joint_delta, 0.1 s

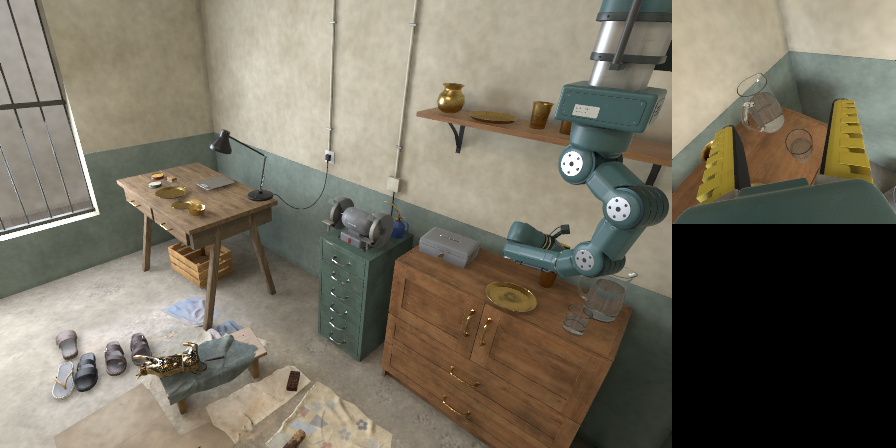R joints -61 -68 66 71 -62 -98 -64, 252 -22 1112, 63 -67 -40, -73 -68 0, 92. Torso joints 545. Base. Camera -1123 -174 1781, 65 60 -46, 69 -72 4

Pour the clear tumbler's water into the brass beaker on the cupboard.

R500498499509499497494500 T493 B500500500
